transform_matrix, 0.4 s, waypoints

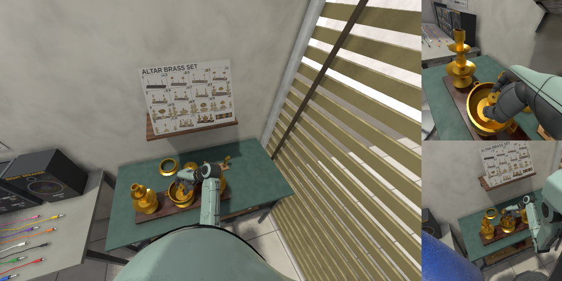R 501 60 164, -20 32 -93, 84 55 0, 21, tips 20 31 149, 19 89 151, 8 54 76, -14 51 67. Base. Head -12 46. Camera 109 -16 936, 67 -15 -72, -21 -98 0
matrix: -0.506 0.838 -0.204 0.501 0.776 0.545 0.316 0.060 0.376 0.001 -0.927 0.164; gripper: 0.021; thumb: 0.020 0.031 0.149; index: 0.019 0.089 0.151; middle: 0.008 0.054 0.076; ring: -0.014 0.051 0.067
base: 0.000 0.000 0.000
head: -0.215 0.810

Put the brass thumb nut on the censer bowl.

matrix: -0.505 0.837 -0.209 0.513 0.776 0.547 0.315 0.032 0.377 -0.003 -0.926 0.162; gripper: 0.020; thumb: 0.020 0.028 0.149; index: 0.020 0.081 0.149; middle: 0.008 0.053 0.088; ring: -0.014 0.049 0.078
